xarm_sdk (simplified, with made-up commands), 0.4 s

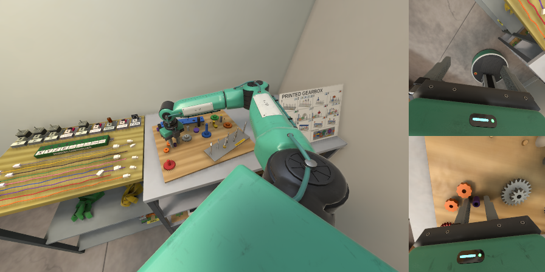R 581 -311 33, 0 1 -100, -4 -100 -1, 30. L 534 299 267, 0 0 -100, 0 -100 0, 110. Base. Head -46 44. Camera 113 -59 583, 50 -52 -70, -72 -70 0
right.set_servo_cartesian([581.3, -310.8, 33.4, -179.6, 0.3, -2.0])
right.set_gripper_position(234)
left.set_servo_cartesian([534.4, 299.5, 266.7, -180.0, 0.2, 0.0])
left.set_gripper_position(850)
base.move(0.0, 0.0, 0.0)
head.move(-45.7, 44.0)

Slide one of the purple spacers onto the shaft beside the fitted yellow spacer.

right.set_servo_cartesian([581.0, -310.7, 33.2, -179.6, 0.3, -2.0])
right.set_gripper_position(36)
left.set_servo_cartesian([534.2, 299.7, 266.7, -180.0, 0.1, 0.0])
base.move(-0.1, 0.0, 0.0)
